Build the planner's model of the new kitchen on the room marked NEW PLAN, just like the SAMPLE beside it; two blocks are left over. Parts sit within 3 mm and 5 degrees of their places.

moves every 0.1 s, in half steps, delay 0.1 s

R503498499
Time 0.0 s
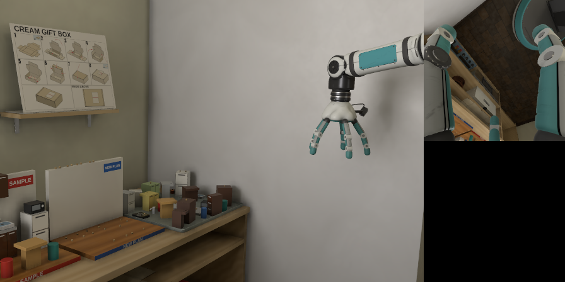C508 R598547587500600500451500413158t500410647i585472647m553573647r447573647l415472647e651476500

R501492498
R500480500e500482500
R500464500e500464500
R503452499e500456500
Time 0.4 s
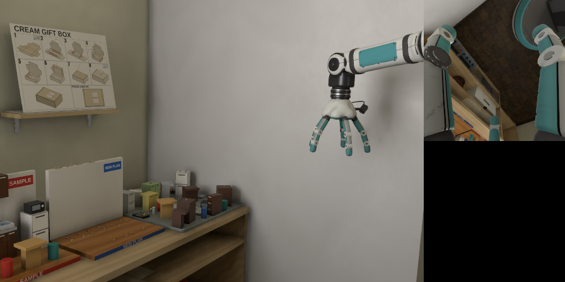C508 R597543587500600500451500413158t500410647i585472647m553573647r447573647l415472647e650473501

R503448499e501458498
R503452499e500458500
R503464499e500458500
R503478499e500466500
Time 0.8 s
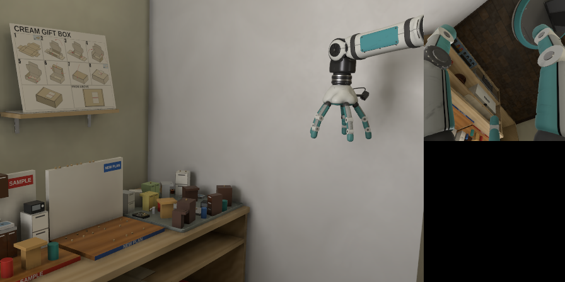C508 R598533587500600500451500413158t500410647i585472647m553573647r447573647l415472647e651463500

hold
hold
hold
hold
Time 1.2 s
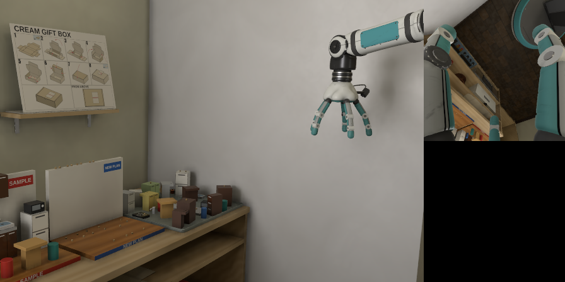C508 R598532587500600500451500413158t500410647i585472647m553573647r447573647l415472647e651461500

hold
Ri502500499l498500499
Ri509497496l491497496
Ri513496493l487496493
Ri517494490l483494490
Ri513496492l487496492
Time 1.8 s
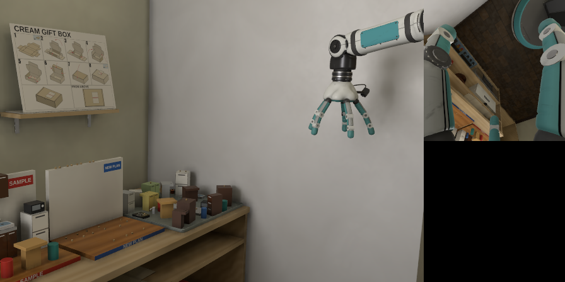C508 R598532587500600500451500413158t500410647i595469642m553573647r447573647l405469642e651461500

Ri512496491l488496491
Ri510497492l490497492
Ri508497493l492497493
hold
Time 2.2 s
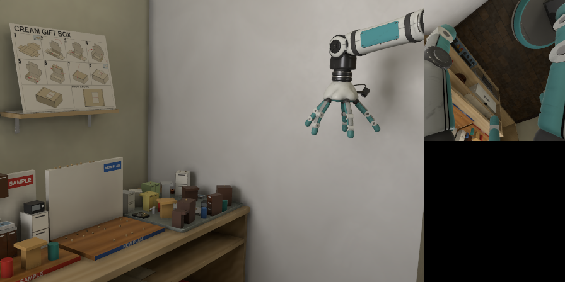C508 R598532587500600500451500413158t500410647i610464631m553573647r447573647l390464631e651461500

Rt500502499m499498500r501498500l512504509
Rt500500499l514505511
Rt500501500m498498500r502498500l514505510
Rt500504500m498497500r502497500l515505509
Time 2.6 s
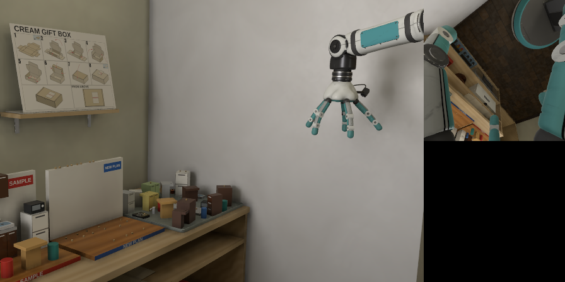C508 R598532587500600500451500413158t500411646i612463629m551571647r449571647l400468639e651461500

Rm497497500r503497500l515505508
Rt500504500m497496500r503496500l516505507
Rt500506500m497496500r503496500l516505506
Rt500506501m497495500r503495500l516505505
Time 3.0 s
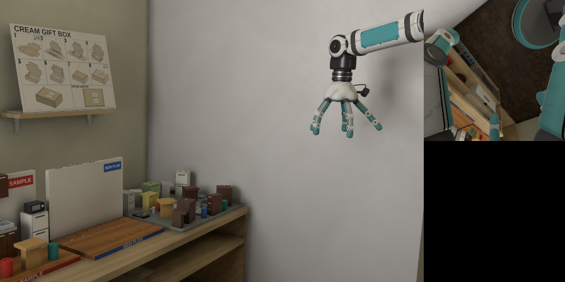C508 R598532587500600500451500413150t500416646i612463629m548567647r452567647l416473647e651461500

Rt500507501m497495500r503495500l517505504
Rt500507500m496495500r504495500l517505503
Rt500506500m496495500r504495500l517505502
Rt500505500m496495500r504495500l517506501
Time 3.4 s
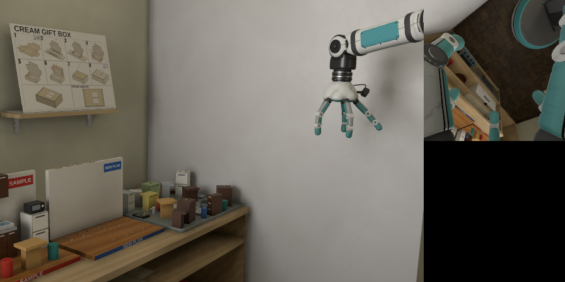C508 R598532587500600500451500413134t500425647i612463629m544561647r456561647l435479652e651461500

Rt500505500l517506500
Rt500505499l516506499
Rt500505499l516505498
Rt500502500l516505497
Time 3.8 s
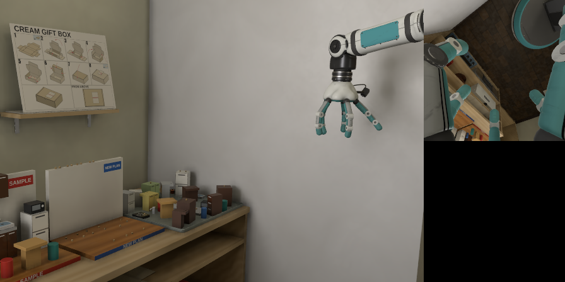C508 R598532587500600500451500413123t500431647i612463629m541557647r459557647l455485652e651461500

R503498499l516505496
Rt500498501l516505496
Rt500498500l515505495
Rl515505494
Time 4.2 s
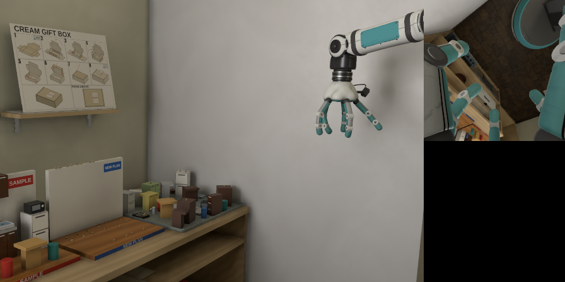C508 R598532587500600500451500413123t500431647i612463629m541557647r459557647l473491648e651461500

Rl514505493
Ri491503507l514504492
Ri486505511l513504491
Ri486505511l513504491
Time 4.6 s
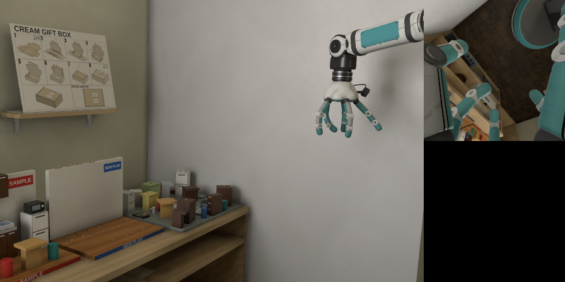C508 R598532587500600500451500413124t500430647i609464632m541557647r459557647l490497640e651461500

Ri485505509l512504490
Ri485505508l511504490
Ri484505508l511504489
Ri484505507l510503488
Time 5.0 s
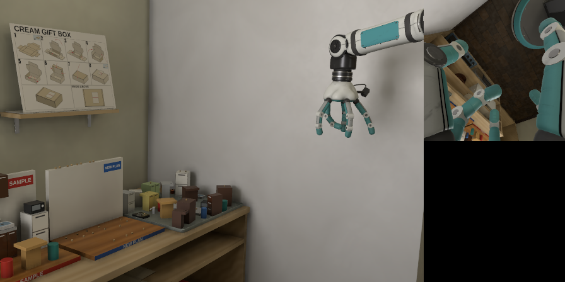C508 R598532587500600500451500413124t500430647i591471644m541557647r459557647l504501628e651461500

Ri484505506l509503488
Ri484505505l509503488
Ri483505504l508503487
Ri483505503l507502487
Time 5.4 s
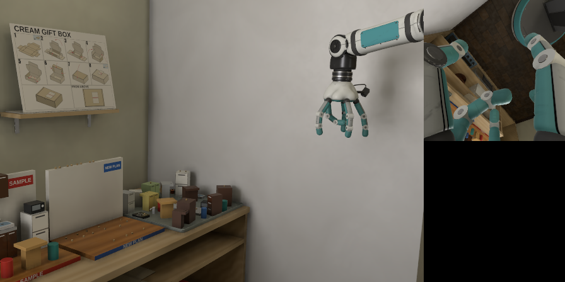C508 R598532587500600500451500413124t500430647i572476651m541557647r459557647l515505614e651461500

Ri483506502l505501489
R504498498i483506501l503501491
R514500490501506503500i483506500l501500493
R524504480500514507500i483505499l500500494
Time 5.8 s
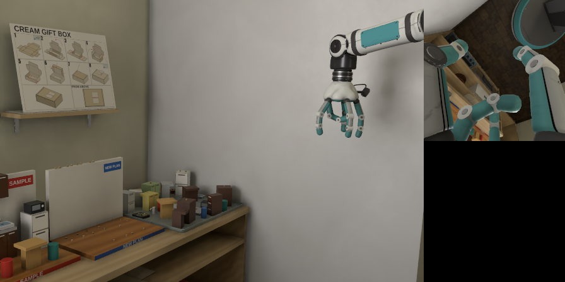C508 R599532586499600500449500414124t500430647i550484654m541557647r459557647l521507600e651461499

R531516472501520510500i484505498l499500495
R534532472502528513500i484505497l499500495
R535546470500538519500i484505496
R536558468497548524500i484505495
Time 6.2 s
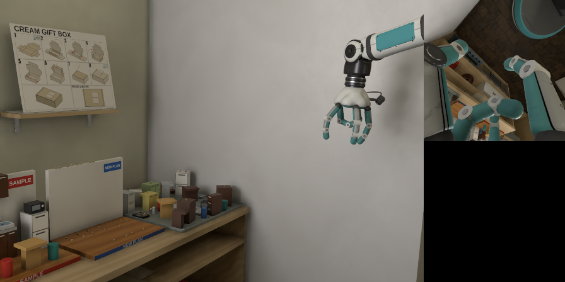C508 R605539580489599502432494427124t500430647i531490651m541557647r459557647l520507594e657460489

R536566468495554527500i485505494l500500499
R535570470494556529500i485505493
R529566476491550525500i486505493
R522560483492540521500i486505492
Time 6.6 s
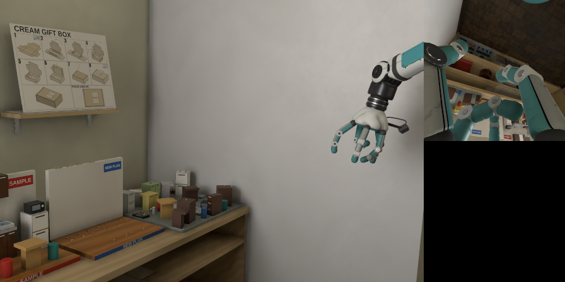C508 R611552574472596505413477455124t500430647i515495645m541557647r459557647l520507593e661460481

R517550487492530516500i487504491
R515542491494522513500i487504490
R511534493495516508500i488504490
R509528494497510505500i489504489
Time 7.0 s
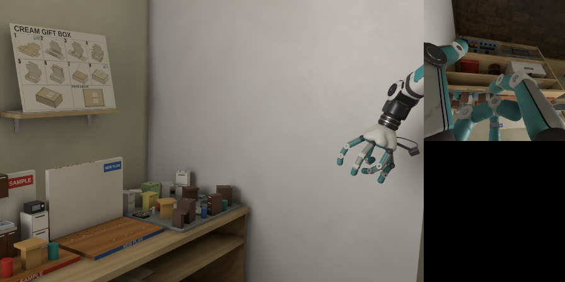C508 R614562572462592507410465476124t500430647i500500634m541557647r459557647l520507593e661461478

R505516496499506502500i489504489
R503504499i490503489
hold
hold
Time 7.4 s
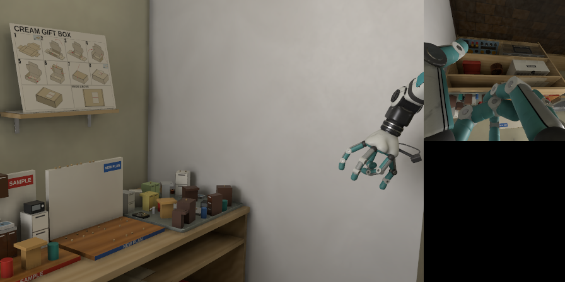C508 R615565571461592508409463480124t500430647i487504622m541557647r459557647l520507593e660461479

hold
hold
R499500502
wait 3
B501500500
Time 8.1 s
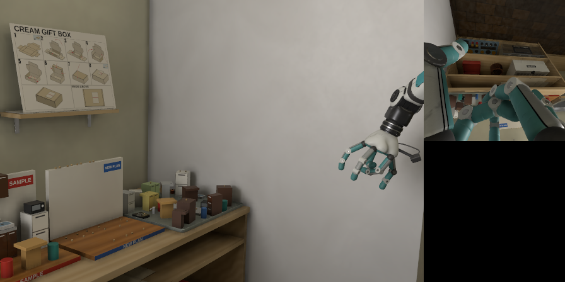C508 R615565571461592508409463480124t500430647i487504622m541557647r459557647l520507593e660461479

B505500499
B511499498
B517499496
B522499495
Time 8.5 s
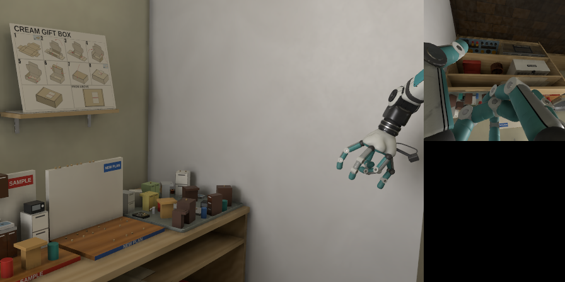C508 R612565574461592508409463480124t500430647i487504622m541557647r459557647l520507593e657461481

B527499494
B532498493
B537498492
B541498491
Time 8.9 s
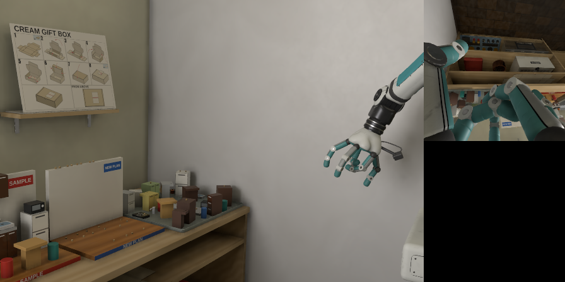C508 R604565581461592509409463482124t500430647i487504622m541557647r459557647l520507593e649461486

B545497490
B549497489
B553497489
B555497488
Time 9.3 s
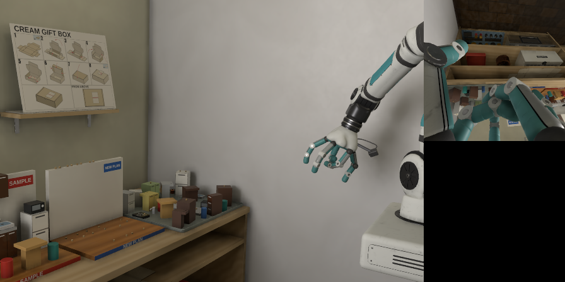C508 R590565594462592510408463485124t500430647i487504622m541557647r459557647l520507593e633461498

B557496487
B559496487
B561496487
B561497487
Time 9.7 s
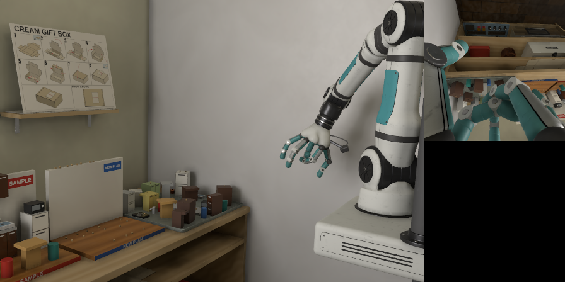C508 R574565611462592511408463489124t500430647i487504622m541557647r459557647l520507593e613461513

B562497486
B561496486
B561496487
B559496487
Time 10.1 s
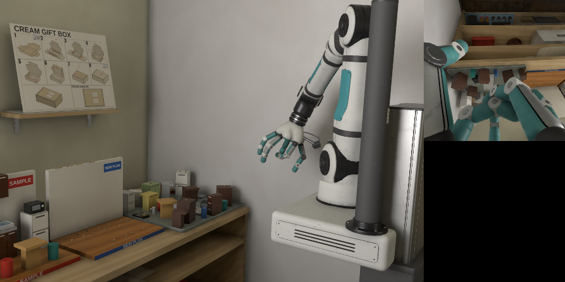C508 R554565632463592513407463493124t500430647i487504622m541557647r459557647l520507593e587461534

B557497487
B555497488
B553497489
B550497489
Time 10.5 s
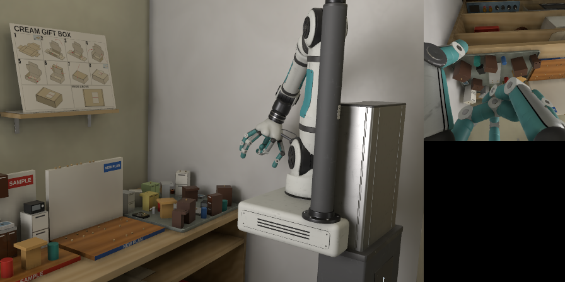C508 R541565648463592514407463496124t500430647i487504622m541557647r459557647l520507593e573461547

B545497490
B541498491
B537498492
B533498493
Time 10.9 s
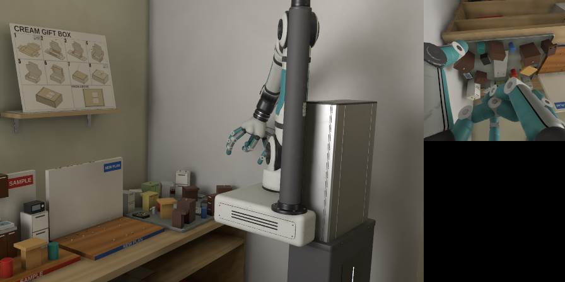C508 R530565662464592515407463499124t500430647i487504622m541557647r459557647l520507593e558461561

B528498494
B522499495
B516499496
B511500497
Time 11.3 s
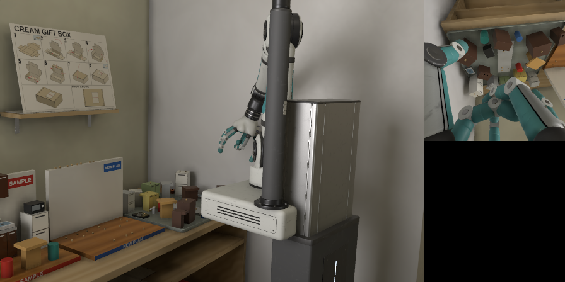C508 R524565671464592516407463500124t500430647i487504622m541557647r459557647l520507593e549461570

B506500499
hold
hold
R503496499
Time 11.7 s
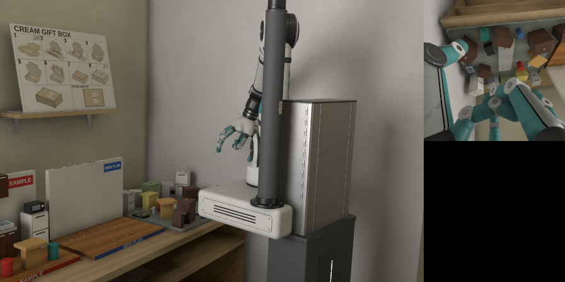C508 R522565672464592516407463501124t500430647i487504622m541557647r459557647l520507593e547461572

R500484500
R499472502
R499470509499500497500
R496478518498498496500
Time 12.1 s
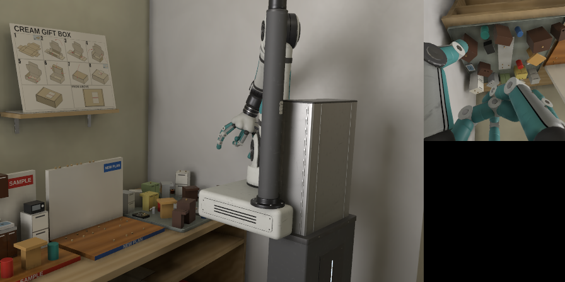C508 R522561673464592516407464501124t500430647i487504622m541557647r459557647l520507593e547461571

R490504531497498493500
R485530543496496491500
R480554551495494485500
R479568557494494480500
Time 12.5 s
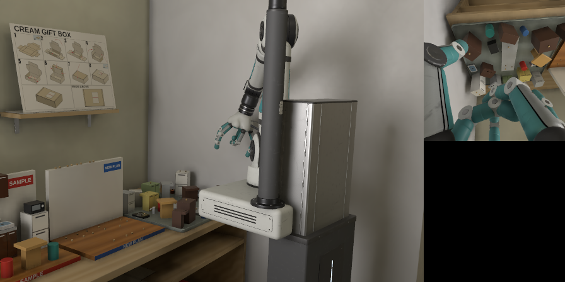C508 R520564680470594513405469499124t500430647i487504621m541557647r459557647l520507593e547460579

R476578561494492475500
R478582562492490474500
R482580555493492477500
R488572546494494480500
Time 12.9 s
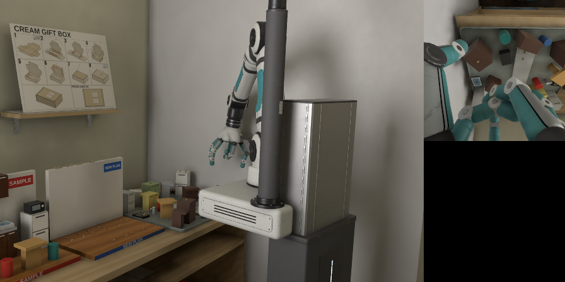C508 R516582693487599505401487494124t500430647i487504621m541557647r459557647l520507593e542463603

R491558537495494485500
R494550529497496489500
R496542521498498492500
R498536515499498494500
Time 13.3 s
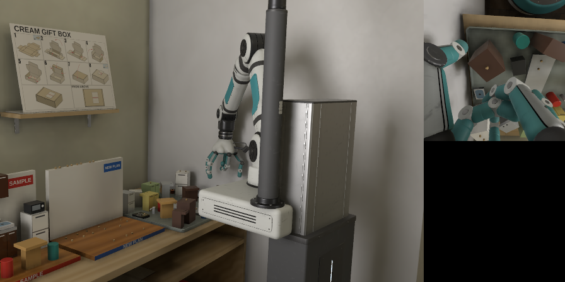C508 R514595701498600501400498491124t500430647i487504621m541557647r459557647l520507593e536470620

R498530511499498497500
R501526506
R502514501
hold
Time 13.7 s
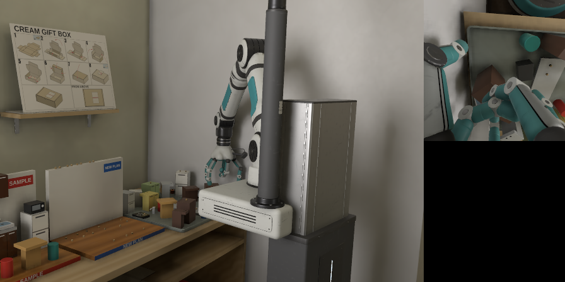C508 R514602703500600500401500489124t500430647i487504621m541557647r459557647l520507593e534474627

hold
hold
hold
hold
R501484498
